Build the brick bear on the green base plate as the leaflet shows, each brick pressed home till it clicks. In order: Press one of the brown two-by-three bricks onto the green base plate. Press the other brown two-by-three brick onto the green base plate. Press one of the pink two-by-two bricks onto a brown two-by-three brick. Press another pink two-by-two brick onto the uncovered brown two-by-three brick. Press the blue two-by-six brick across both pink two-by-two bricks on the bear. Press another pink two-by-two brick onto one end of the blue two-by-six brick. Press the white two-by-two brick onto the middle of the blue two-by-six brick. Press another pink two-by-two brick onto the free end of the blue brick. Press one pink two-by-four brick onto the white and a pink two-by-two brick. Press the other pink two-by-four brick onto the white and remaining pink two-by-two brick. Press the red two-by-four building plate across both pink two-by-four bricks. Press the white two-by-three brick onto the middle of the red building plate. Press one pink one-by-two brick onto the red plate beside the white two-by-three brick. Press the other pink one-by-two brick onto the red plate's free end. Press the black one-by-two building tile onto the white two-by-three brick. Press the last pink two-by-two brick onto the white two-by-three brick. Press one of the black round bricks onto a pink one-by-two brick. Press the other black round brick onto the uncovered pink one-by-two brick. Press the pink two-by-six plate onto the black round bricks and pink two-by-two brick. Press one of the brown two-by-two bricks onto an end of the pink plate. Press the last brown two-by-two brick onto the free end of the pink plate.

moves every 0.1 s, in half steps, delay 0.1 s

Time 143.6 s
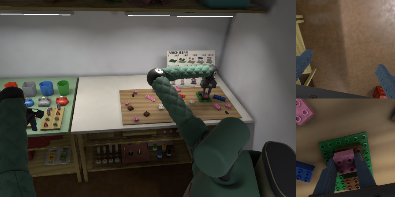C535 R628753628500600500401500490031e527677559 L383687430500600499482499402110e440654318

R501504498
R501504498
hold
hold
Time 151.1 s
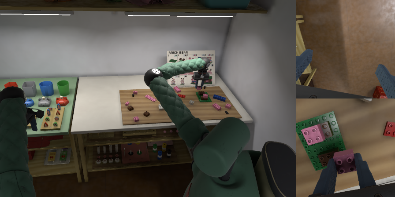C535 R618744640499600499400499495031e523677557 L383687430500600499482499402110e440654318

R552532516501492498500e542514524
R525528508501496498500e517518511
R509522499
R501512498
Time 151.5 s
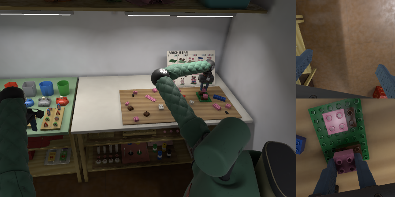C535 R627751644500600500401500489031e533679562 L383687430500600499482499402110e440654318

hold
hold
hold
hold
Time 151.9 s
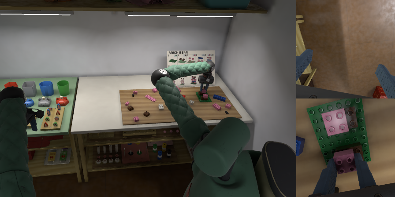C535 R627753644500600500401500490031e533680563 L384687430500600499482499402110e440654318

hold
hold
R499496497
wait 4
R503498499
R503500499
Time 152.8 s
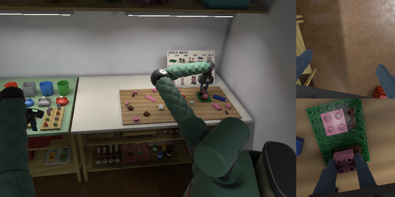C535 R627753644500600500401500489031e533680563 L383687430500600499482499402110e440654318

R503502499
R503504499
R501504498
hold
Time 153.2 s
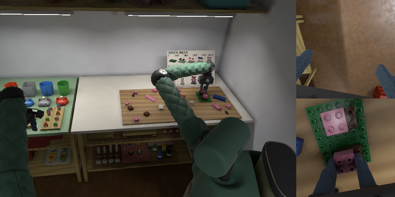C535 R627754644500600500401500489031e533680563 L383687430500600499482499402110e440654318

R501500496
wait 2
R501504498
R501508498
R501510498
